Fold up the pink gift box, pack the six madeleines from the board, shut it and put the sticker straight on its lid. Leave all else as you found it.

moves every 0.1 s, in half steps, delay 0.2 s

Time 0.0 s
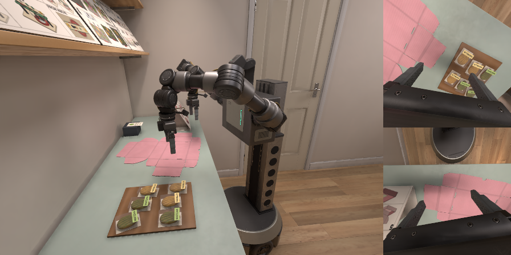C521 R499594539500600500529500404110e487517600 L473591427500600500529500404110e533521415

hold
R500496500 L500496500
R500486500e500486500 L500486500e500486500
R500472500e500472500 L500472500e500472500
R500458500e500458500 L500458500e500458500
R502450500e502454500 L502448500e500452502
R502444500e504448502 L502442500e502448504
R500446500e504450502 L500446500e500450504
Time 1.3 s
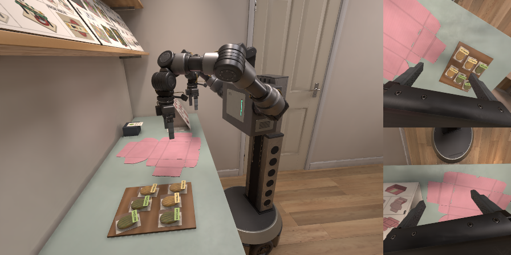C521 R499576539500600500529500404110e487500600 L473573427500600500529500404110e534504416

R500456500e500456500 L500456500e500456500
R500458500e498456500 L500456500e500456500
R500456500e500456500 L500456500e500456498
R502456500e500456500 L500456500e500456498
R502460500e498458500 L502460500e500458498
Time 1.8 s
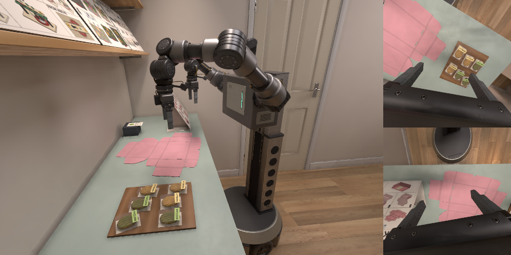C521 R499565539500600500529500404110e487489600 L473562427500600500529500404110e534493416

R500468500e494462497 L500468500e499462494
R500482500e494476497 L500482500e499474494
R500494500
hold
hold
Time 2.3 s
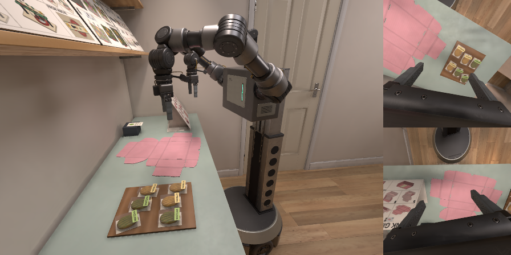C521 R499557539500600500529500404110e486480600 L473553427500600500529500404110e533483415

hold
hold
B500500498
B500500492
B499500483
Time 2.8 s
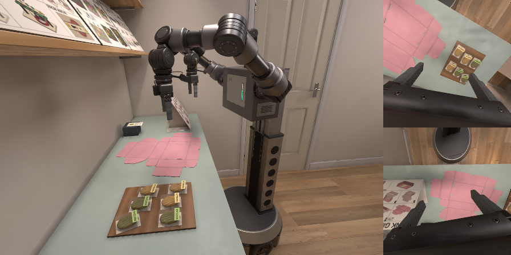C521 R499557539500600500529500404110e486480600 L473553427500600500529500404110e533483415

B499500474
L500498506 B499500466
B499500458
R500500504 B498500450
B498500443
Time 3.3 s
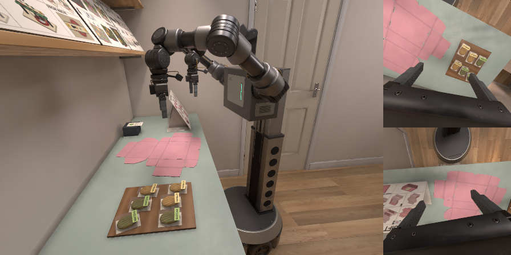C521 R501557545500600500522500403110e492480607 L466553435500600500522500403110e526483420

L500498502 B498500437
L500498504 B498500432
B498500426
B498500421
B497500419
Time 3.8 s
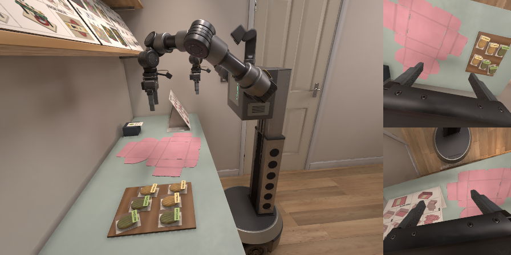C521 R507557565500600500502500400110e512480627 L451553464500600500502500400110e507483437

L501498502 B497500416
R503498501 B497500413
B497500412
B497500412
B497500414
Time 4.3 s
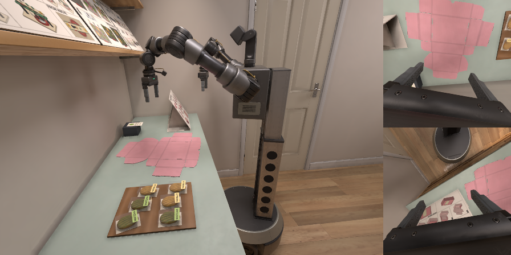C521 R524557589500600500472500404110e546480647 L440553510500600500472500404110e486483467

B497500415
B498500419
B498500421
B498500426
B497500432
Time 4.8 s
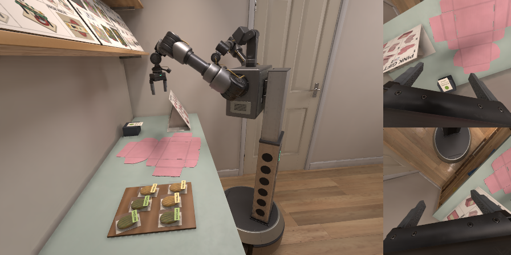C521 R547557608500600500445500417110e587480657 L444553558500600500445500417110e474483504

R500500497 L500500497 B498500437
B498500442
B498500451
B498500458
L499500497 B499500466
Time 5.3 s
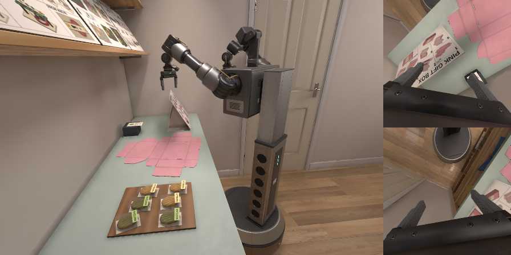C521 R569557617500600500426500433110e619480655 L457553594500600500426500433110e473483534

B499500474
L497500496 B499500482
R496498498 L497500497
hold
hold
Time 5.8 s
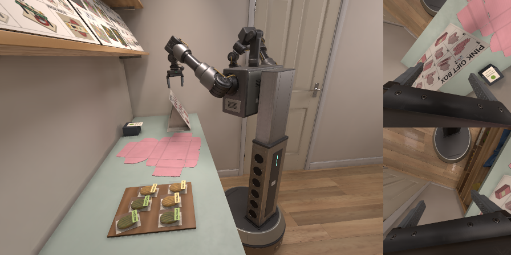C521 R581557620500600500419500442110e634480652 L466553609500600500419500442110e475483548

hold
hold
hold
B499500500
B494500502
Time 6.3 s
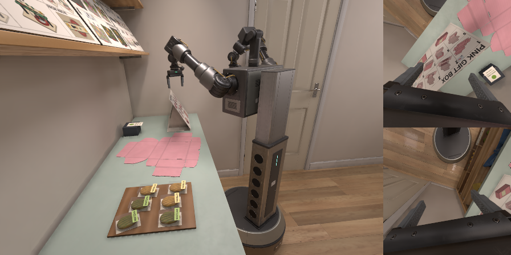C521 R580557620500600500419500442110e634480651 L466553609500600500419500442110e475483548

B484500504
B474500507
B464500509
B455500512
B447499514
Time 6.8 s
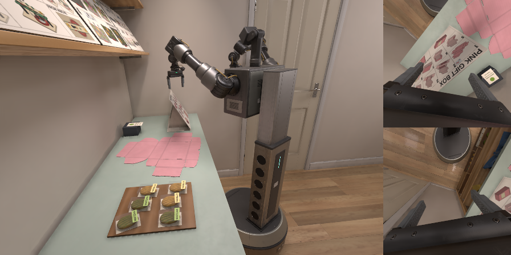C521 R582557616500600500419500441110e636480647 L468554604500600499419500441110e478483542

B441499517
B435499518
B431499518
B429499520
L502498496 B428499520
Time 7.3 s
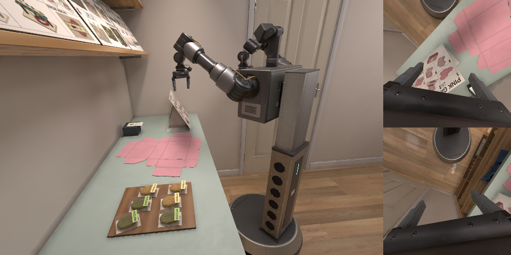C521 R594557592500600500423500437110e647480627 L481554574500600500423500437110e494483513

B429499520
B429499520
B435499518
L501500503 B440499517
B446499515
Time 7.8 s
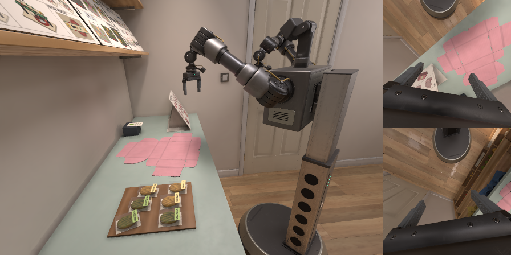C521 R613557562500600500427500431110e662480601 L501553535500600500427500431110e518483476

B453499513
B462499510
B471500507
B481500504
hold
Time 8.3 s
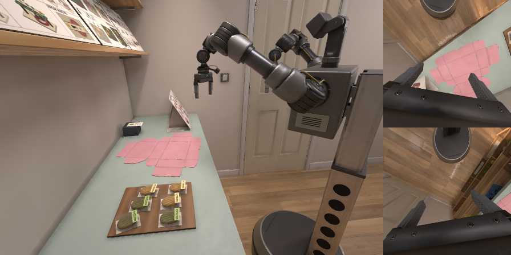C521 R627557541500600500431500427110e673479582 L517553508500600500431500427110e537483450

B503500508
B515500519
R493502503 B526501534
L491504499 B536501547
B545502558
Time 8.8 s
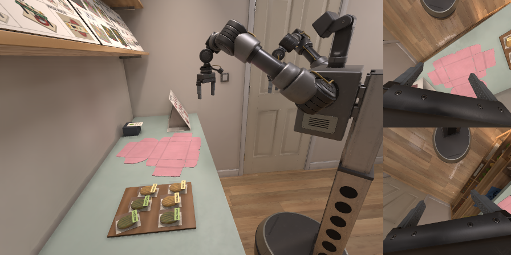C521 R627556538499600500433500426110e672479581 L518553503500600500433500426110e539483445

R493500499 B552503567
L496502499 B557504575
B560504578
B560504577
R499500496 B559504575
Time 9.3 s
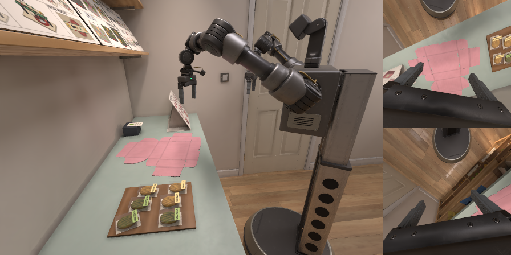C521 R589557542500600500451500413110e624479593 L490553484500600500451500413110e523483431

L502498496 B555504571
B549503562
B542502552
R507498501 L507496501 B532502540
B520501527
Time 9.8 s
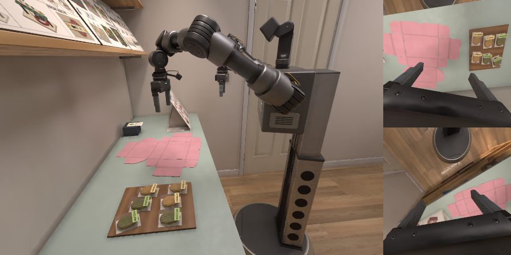C521 R543557535500600500475500403110e565480593 L462554453500600500475500403110e509483411

L508496503 B510501512
R510496503 L509494505
hold
hold
hold
